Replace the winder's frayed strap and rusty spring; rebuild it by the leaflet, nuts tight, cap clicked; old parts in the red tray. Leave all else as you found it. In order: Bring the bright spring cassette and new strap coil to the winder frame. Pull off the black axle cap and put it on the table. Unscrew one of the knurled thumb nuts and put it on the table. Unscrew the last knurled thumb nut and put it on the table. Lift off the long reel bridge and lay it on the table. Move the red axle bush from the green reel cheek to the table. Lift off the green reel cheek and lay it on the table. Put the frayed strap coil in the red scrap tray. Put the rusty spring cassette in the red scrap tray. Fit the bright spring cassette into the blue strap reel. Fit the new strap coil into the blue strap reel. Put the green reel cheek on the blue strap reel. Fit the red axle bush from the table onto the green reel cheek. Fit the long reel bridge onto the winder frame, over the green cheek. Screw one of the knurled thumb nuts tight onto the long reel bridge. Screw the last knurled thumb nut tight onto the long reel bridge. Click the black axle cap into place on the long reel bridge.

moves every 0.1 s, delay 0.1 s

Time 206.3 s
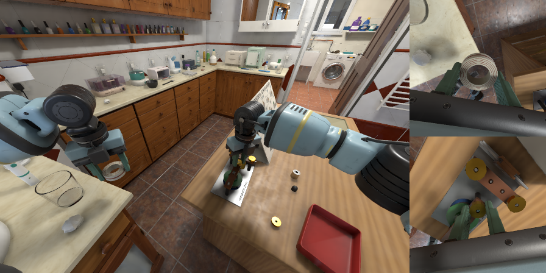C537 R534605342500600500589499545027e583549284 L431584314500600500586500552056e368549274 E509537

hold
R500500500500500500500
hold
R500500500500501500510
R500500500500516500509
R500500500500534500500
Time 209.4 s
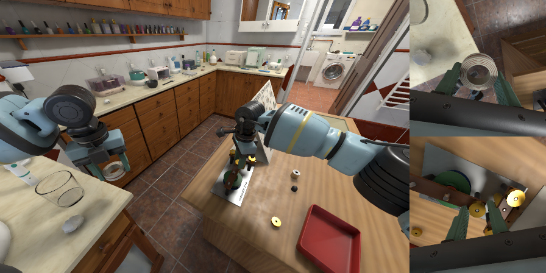C537 R534605342500600500494500600028e583550284 L431584314500600500586500552056e368549274 E509537

R500500500500457500500
R500500500501448500500
R500500500501445500500
R500500500500444500490
R500500500500444500500
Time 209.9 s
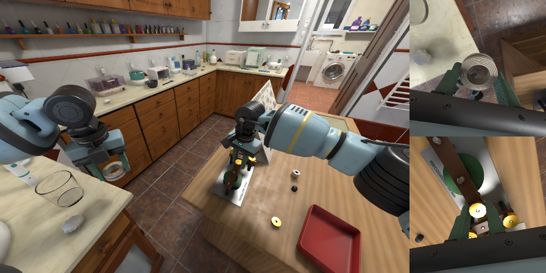C537 R534605342500600500415500552027e583550284 L431584314500600500586500552056e368549274 E509537

R500500500500444500500
R500500500501444500500
R500500500501444500500
R500500500500444500500
R500500500500445500500
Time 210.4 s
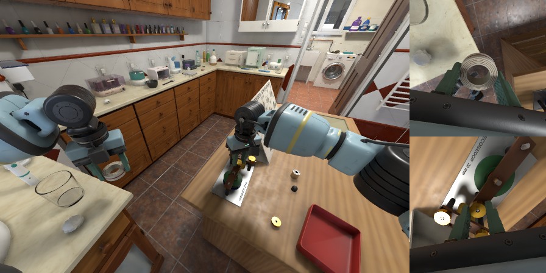C537 R534604342500600500408500460027e583550284 L431584314500600500586500552056e368549274 E509537

R500500500500445500500
R501500500500444500500
R501500500500444500500
R501500500500444500500
R501500500500444500500
